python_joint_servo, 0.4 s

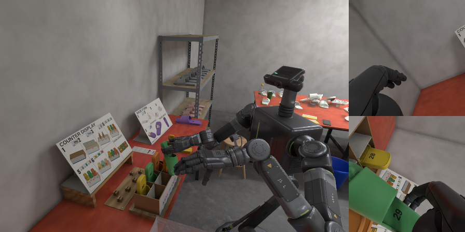R joints 40 19 -43 118 -17 -85 -19, 547 -148 274, 64 -64 -42, 74 66 13, 44, tips 16 19 124, 24 77 125, 6 77 125, -10 43 56, -22 42 51. L joints 61 53 -29 122 41 -76 40, 531 256 425, 57 -6 -82, -82 9 -57, 96, tips 15 12 123, 21 -106 124, 4 -106 125, -13 -107 122, -28 -104 102. Torso joints 320. Base. Camera 693 761 867, -18 -90 -40, -98 19 2
right.servo_j([0.700, 0.333, -0.746, 2.065, -0.291, -1.479, -0.326])
right.gripper.move(0.044)
right.move_thumb(0.016, 0.019, 0.124)
right.move_index(0.024, 0.077, 0.125)
right.move_middle(0.006, 0.077, 0.125)
right.move_ring(-0.010, 0.043, 0.056)
right.move_little(-0.022, 0.042, 0.051)
left.servo_j([1.064, 0.933, -0.502, 2.123, 0.713, -1.331, 0.692])
left.gripper.move(0.096)
left.move_thumb(0.015, 0.012, 0.123)
left.move_index(0.021, -0.106, 0.124)
left.move_middle(0.004, -0.106, 0.125)
left.move_ring(-0.013, -0.107, 0.122)
left.move_little(-0.028, -0.104, 0.102)
torso.move(0.320)
base.move(0.000, 0.000, 0.000)

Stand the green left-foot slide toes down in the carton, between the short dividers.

right.servo_j([0.742, 0.352, -0.975, 1.921, -0.579, -1.212, -0.384])
right.gripper.move(0.029)
right.move_thumb(0.017, 0.046, 0.117)
right.move_index(0.023, 0.063, 0.123)
right.move_middle(0.006, 0.063, 0.122)
